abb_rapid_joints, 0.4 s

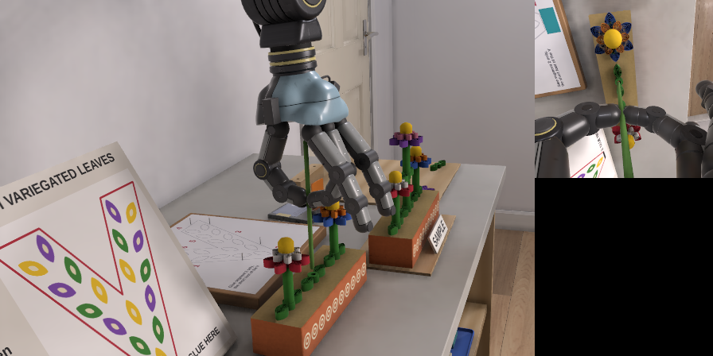R joints -30 59 43 79 -37 58 -92, 494 657 162, -8 2 -100, -98 16 9, 0, tips 0 -15 157, 30 95 176, 0 8 159, -30 94 176. Torso joints 578. Camera 167 1375 442, 46 -84 -29, -89 -46 -7
MoveAbsJ [-30.3,58.7,42.7,79.2,-36.9,58.2,-92.1], vmax, fine, tool0;
g_MoveTo 0.1;
Set_thumb [0.0,-15.2,157.2];
Set_index [30.3,95.0,175.6];
Set_middle [0.0,8.2,159.4];
Set_ring [-30.3,94.3,176.5];
Set_torso [578.0];

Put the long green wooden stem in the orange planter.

MoveAbsJ [-30.4,58.9,42.6,79.2,-37.0,58.0,-92.0], vmax, fine, tool0;
g_MoveTo 0.0;
Set_thumb [0.0,-8.9,154.3];
Set_index [30.3,94.6,175.7];
Set_middle [0.0,-2.4,153.5];
Set_ring [-30.3,94.2,176.5];
